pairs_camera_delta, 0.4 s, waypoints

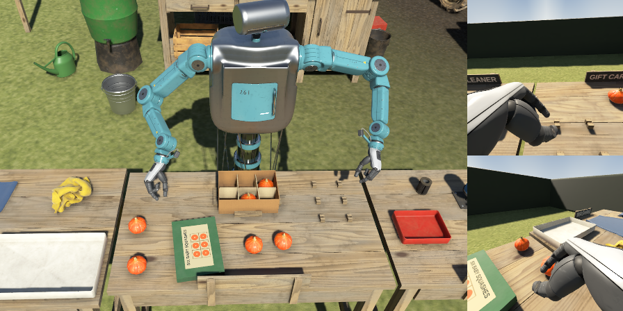R -302 166 1748, 31 93 17, -84 36 -40, 10, tips 15 28 124, 15 65 125, 6 43 74. L 537 94 1806, -59 72 37, -38 -65 66, 10, tips 15 -29 124, 15 -64 125, 7 -44 74. Base. Camera 1468, 2 -72 -69

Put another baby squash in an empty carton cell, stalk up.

R: position x=-105 y=+53 z=-9 rotation rx=-0.1 ry=+11.0 rz=+10.9 grip=+1 thumb thumb_x=+0 thumb_y=+0 thumb_z=+0 index index_x=+0 index_y=+0 index_z=+0 middle middle_x=+0 middle_y=+0 middle_z=+0 | L: position x=+0 y=+0 z=+0 thumb thumb_x=+0 thumb_y=+0 thumb_z=+0 index index_x=+1 index_y=+0 index_z=+0 middle middle_x=+0 middle_y=+0 middle_z=+0 | base forward=+0 left=+0 turn_left=+0.0
